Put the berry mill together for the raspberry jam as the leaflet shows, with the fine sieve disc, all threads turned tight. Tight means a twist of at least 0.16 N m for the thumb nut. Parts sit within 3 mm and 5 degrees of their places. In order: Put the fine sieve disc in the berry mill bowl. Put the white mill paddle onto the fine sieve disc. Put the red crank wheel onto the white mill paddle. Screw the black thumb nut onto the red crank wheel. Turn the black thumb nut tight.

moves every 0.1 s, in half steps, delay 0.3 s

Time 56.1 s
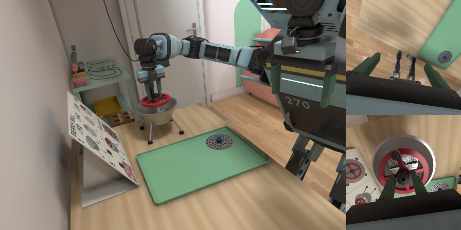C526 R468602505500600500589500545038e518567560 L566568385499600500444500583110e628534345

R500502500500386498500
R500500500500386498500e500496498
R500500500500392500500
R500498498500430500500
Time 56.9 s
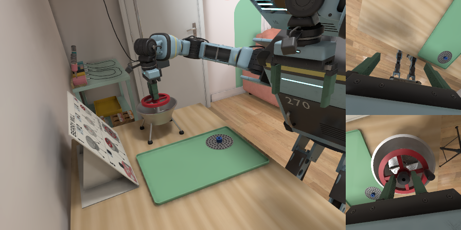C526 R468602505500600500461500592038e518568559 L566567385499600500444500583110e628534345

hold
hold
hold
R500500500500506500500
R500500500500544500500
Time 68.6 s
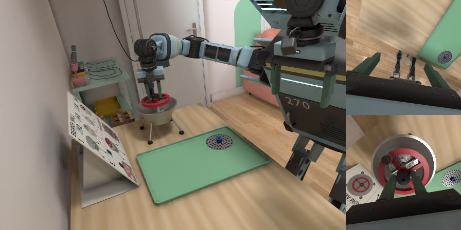C526 R468603505500600500597500524038e518567560 L566568385499600500444500583110e628534345

R500500500500388498500
R500502500500388498500e502498502
R500500498500386500500
R500498498500392500500
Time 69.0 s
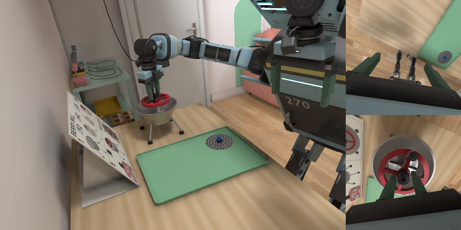C526 R468603505500600500554500584038e518568560 L566567385499600500444500583110e628534345

R500500500500430498500
R500500500500474498500
R500500500500496500500
hold
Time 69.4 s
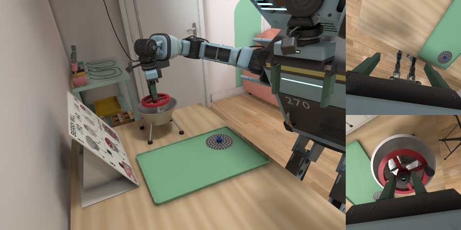C526 R468603505500600500466500594038e518568560 L566568385499600500444500583110e628534345

R500500500500500500462
hold
hold
hold
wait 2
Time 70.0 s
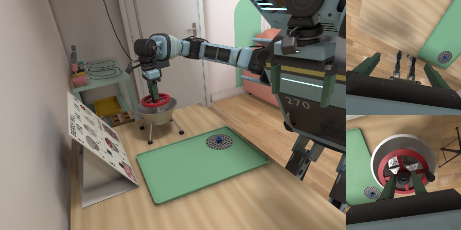C526 R468603505500600500461500592038e518568560 L566568385499600500444500583110e628534345

hold
hold
R500500500500506500500
R500500500500544500500
R500500500500586502500
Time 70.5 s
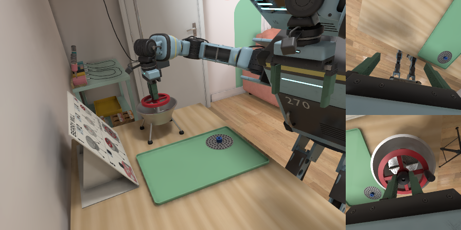C526 R468603505500600500461500592028e518568560 L566568385499600500444500583110e628534345

R500500500500606502500e502494502
R500500500500610502500
R500500500500612500500
R500500500500612500500
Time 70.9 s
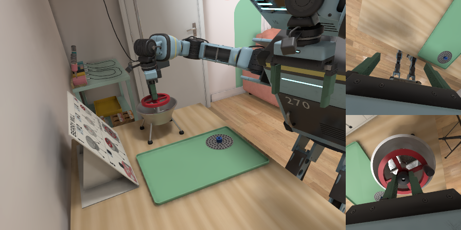C526 R468603505500600500504500600028e518568560 L566568385499600500444500583110e628534345

R500500500500612502500e502496502
R500500500500612502500
R500500500502612502500
R500500498500612502500
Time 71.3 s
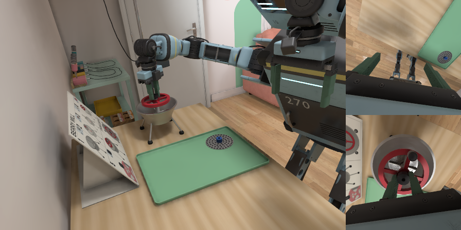C526 R468603505500600500571500571028e518568560 L566568385499600500444500583110e628534345

R500500498500612502500e502496502
R500500498500610502500
R500500498500610502500
R500500498500612502500e502496502
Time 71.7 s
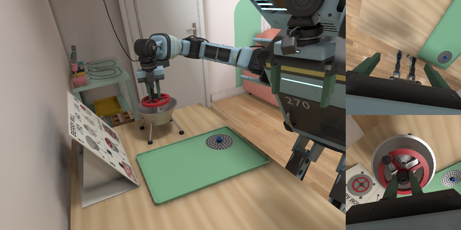C526 R468603506500600500598500482028e519567560 L566567385499600500444500583110e628534345

R500500498502612502500
R498500498502612502500
R498500500502612502500
R498500500502612502500e502492500
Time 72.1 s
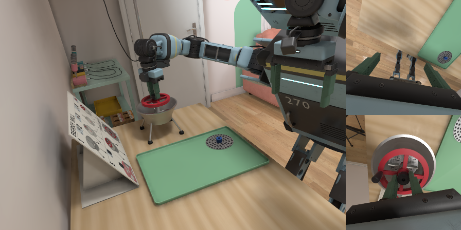C526 R468603505500600500561499421028e519567560 L566568385499600500444500583110e628534345

R500502500502612502500
R500502500502612500500
R500502500500610500500
R500504500500608500500
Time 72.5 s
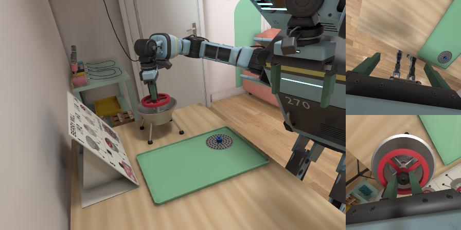C526 R468603505500600500470500405027e519566560 L566568385499600500444500583110e628534345

R500504500502592500500e500496498
R500504500502570500500
R500504500500552500500
R500504500500538500500
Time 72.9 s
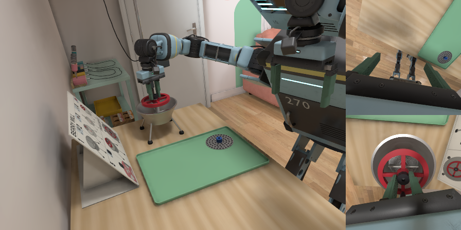C526 R468603505500600500414500449027e519566560 L566568385499600500444500583110e628534345

R500504500500522500500
hold
hold
R500500500500500500500
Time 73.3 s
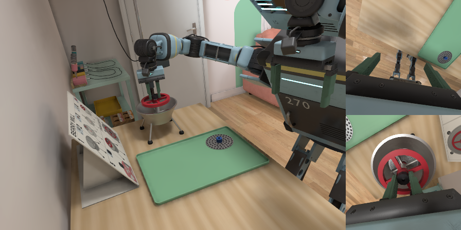C526 R468603505500600500400500490027e519566560 L566568385499600500444500583110e628534345

hold
hold
hold
R500500500500500500517
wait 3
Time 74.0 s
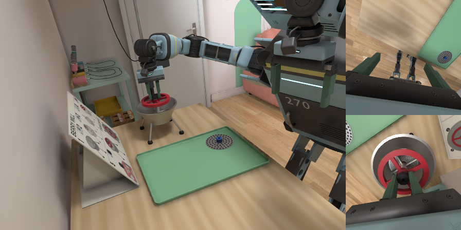C526 R468603505500600500400500491033e519566560 L566568385499600500444500583110e628534345

hold
R500492500500502500500
R500480500500502500515
R500458500
R500434500
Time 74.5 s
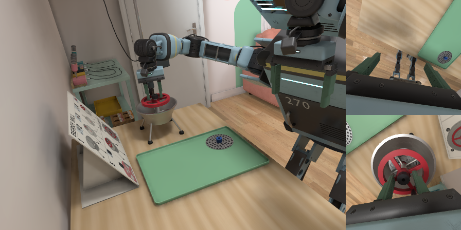C526 R468603505500600500400500492044e519566560 L566568385499600500444500583110e628534345

R502416500
R504410499
R514414500e504460483
R526420500e513454492
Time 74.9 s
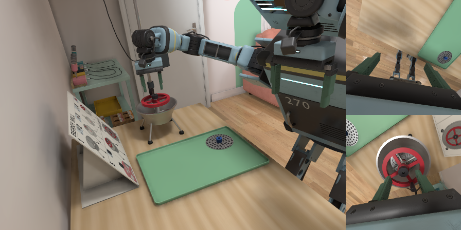C526 R468589505500600500400500492059e518561557 L566568385499600500444500583110e628534345

R539446502e519464507
R539478502e519486517
R525498502
R508502501500502500500
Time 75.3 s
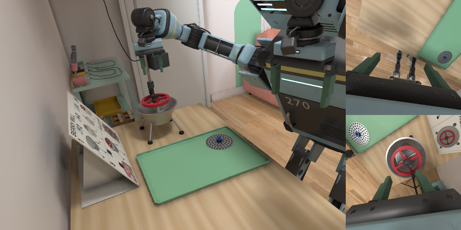C526 R472573505500600500400500492059e519554555 L566567385499600500444500583110e628534345

hold
hold
hold
hold
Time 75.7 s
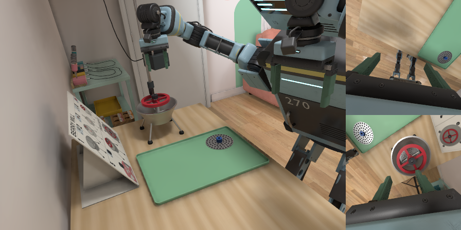C526 R477572506500600500400500493059e522553557 L566568385499600500444500583110e628534345

hold
hold
hold
hold
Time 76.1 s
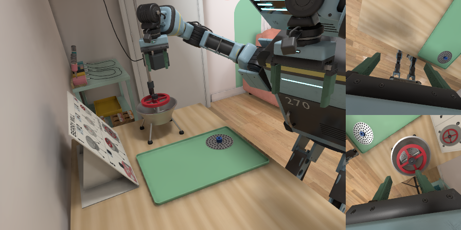C526 R477572506500600500400500493059e522553557 L566568385499600500444500583110e628534345

hold
hold
hold
hold
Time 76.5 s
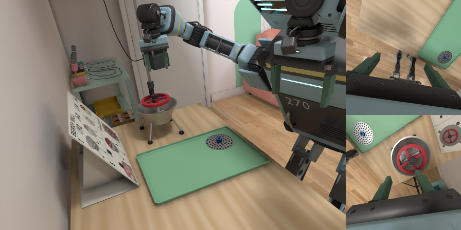C526 R477572506500600500400500493059e522553557 L566568385499600500444500583110e628534345

done
